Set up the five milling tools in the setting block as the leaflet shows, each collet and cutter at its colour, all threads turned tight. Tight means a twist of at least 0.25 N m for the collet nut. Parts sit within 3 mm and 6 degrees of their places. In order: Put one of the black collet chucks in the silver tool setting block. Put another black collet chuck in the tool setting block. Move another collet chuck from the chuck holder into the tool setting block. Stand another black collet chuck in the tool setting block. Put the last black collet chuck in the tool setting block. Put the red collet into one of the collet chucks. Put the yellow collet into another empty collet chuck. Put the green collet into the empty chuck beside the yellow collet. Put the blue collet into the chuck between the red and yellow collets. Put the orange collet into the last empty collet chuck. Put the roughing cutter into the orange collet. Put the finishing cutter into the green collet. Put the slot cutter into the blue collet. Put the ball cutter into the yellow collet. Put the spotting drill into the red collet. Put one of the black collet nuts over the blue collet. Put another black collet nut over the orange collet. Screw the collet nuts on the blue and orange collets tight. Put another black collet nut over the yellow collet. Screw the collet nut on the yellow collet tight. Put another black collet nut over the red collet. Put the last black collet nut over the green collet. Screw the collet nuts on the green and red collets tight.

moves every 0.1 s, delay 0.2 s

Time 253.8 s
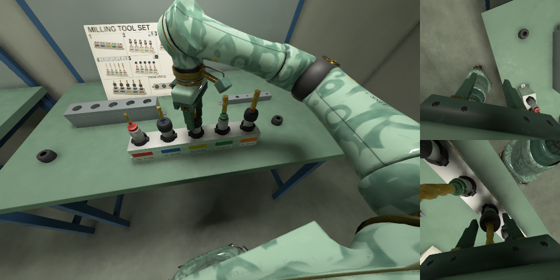C551 R490573326500600501491501400054e559541323 L384544272500600500537500593058e370514204

R500500500500488500500
hold
hold
R500499499500500500460
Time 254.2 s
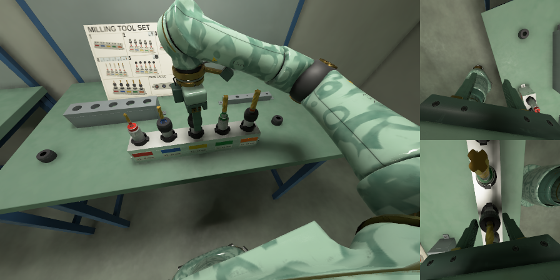C551 R490573326500600501531501405054e558542323 L384544272500600500537500593058e370514204

R500499499500500500460
R500499499500500500460
hold
hold
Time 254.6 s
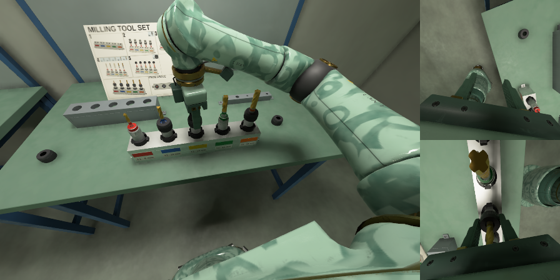C551 R490573326500600501531501405040e558541323 L384544272500600500537500593058e370514204

hold
R500499499500504500500
R500499499500524500500
R501499499500544500500
R501499499500554500500
R501499499500557500500
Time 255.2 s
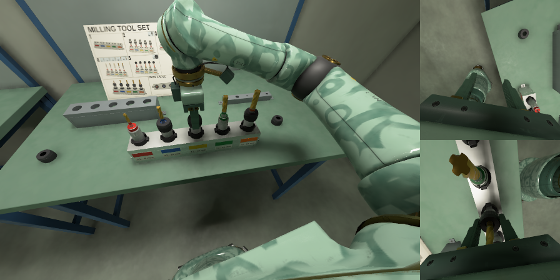C551 R490573326500600501498501400040e559538323 L384544272500600500537500593058e370514204

R501499499500557500500
R501499499500557499500
R500499499500557499500
R501499500500557499500
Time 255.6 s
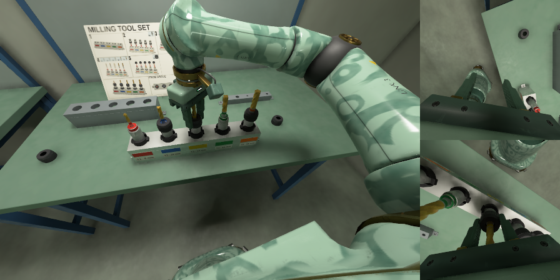C551 R490573326499600501425500434040e562529323 L384544272500600500537500593058e370514204

R501499500500556499500
R501499500500556499500
R501500500500557499500
R501500499500557499500
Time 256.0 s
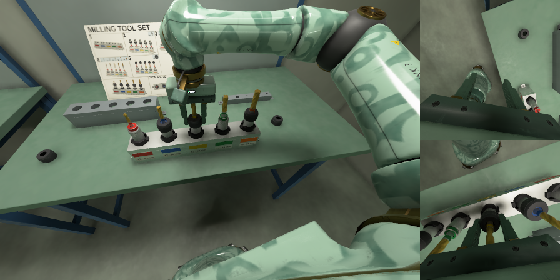C551 R490573326499600501401499511040e562520321 L384544272500600500537500593058e370514205

R501499500500557499500
R501499500499556499500
R501499500500556499500
R501500499500556499500
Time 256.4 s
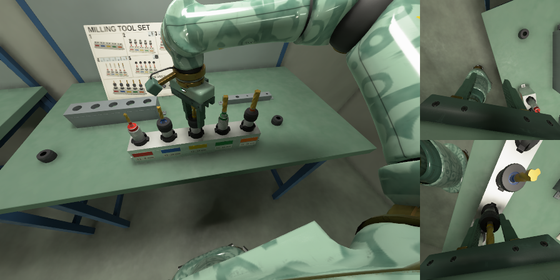C551 R490573326499600501442499582040e562511319 L384544272500600500537500593058e370514205

R501500499500557500500
R501499500500557499500
R501499500499556499500
R501499500500556500500
